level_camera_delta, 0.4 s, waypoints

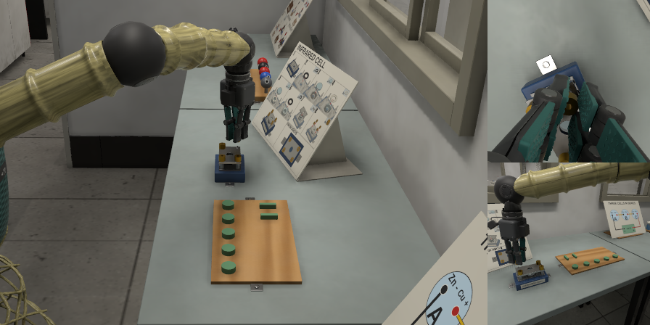R -6 627 1505, 1 100 1, 77 0 -64, 12. Camera 728, 1 43 90, 100 -2 0

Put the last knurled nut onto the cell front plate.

R501507500500500500488
